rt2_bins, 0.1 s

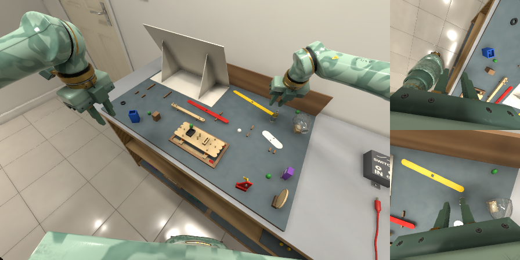R 632 -280 106, 26 -3 -96, -11 -99 0, 25. L 427 299 186, 1 1 -100, 94 -35 0, 30. Base. Camera 144 7 511, 62 6 -78, 9 -100 0

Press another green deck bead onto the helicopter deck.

0 134 110 126 127 124 123 198 128 128 128 128 128 128 186 128 128 128
